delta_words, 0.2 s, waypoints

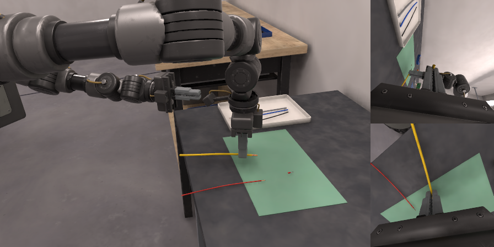R 108 457 707, -1 100 0, 21 0 98, 4. L 2 370 889, 92 0 -38, 0 -100 0, 3. Camera 494, -4 46 89, 100 8 0

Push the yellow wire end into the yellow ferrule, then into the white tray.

R right 4 up 31 away 18 cw 7 tipleft 1 close 3 L left 1 up 1 tipaway 0 close 3
